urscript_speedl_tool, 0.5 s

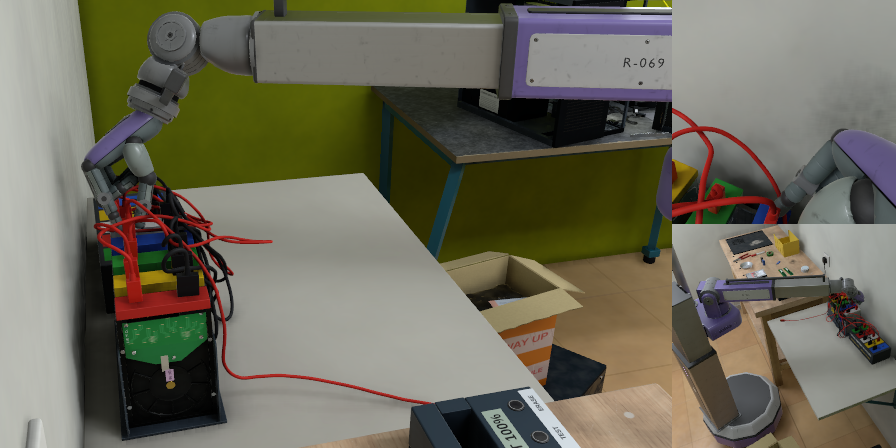R -252 414 870, 22 92 -32, -96 15 -24, 0, tips 15 36 122, 17 60 122, 7 33 70, -8 29 64, -17 31 57. Base. Camera 604, 1 43 90, 100 -2 0

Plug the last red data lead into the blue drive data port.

speedl(in_tool([-0.001, 0.001, 0.000, -0.05, 0.01, -0.02]), a=5)
rq_move(255)
set_thumb([0.002, 0.013, -0.008])
set_index([0.004, -0.017, -0.008])
set_middle([0.000, 0.000, 0.000])
set_ring([0.000, 0.000, 0.000])
set_little([0.000, 0.000, 0.000])
set_base([0.000, 0.000, 0.000])
